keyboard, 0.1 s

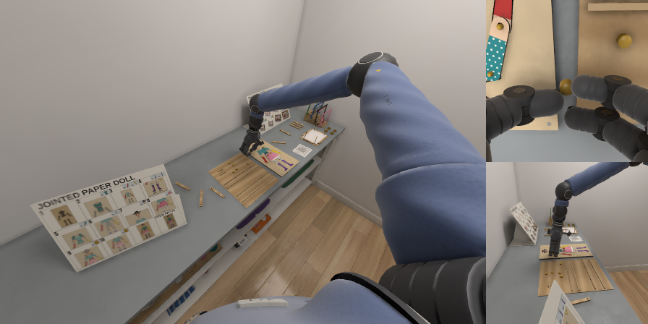R 41 690 809, -10 99 13, -78 0 -63, 3, tips 0 -14 159, 15 13 161, -15 9 159. Base. Camera 732, 0 69 72, 100 0 0

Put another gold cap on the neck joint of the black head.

> d12 f1 w19 e1 x3
